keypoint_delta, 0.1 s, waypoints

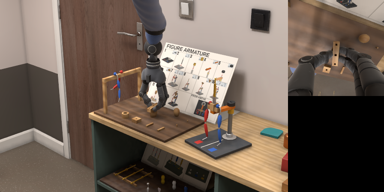R 34 761 1897, 0 100 0, 86 0 -51, 13, tips 0 -19 176, 15 16 178, -15 16 178. Base. Camera 825, 0 35 94, 100 1 0

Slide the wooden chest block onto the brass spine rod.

R500499501512500491490500504t500514494i500487495m500487495 B500501500
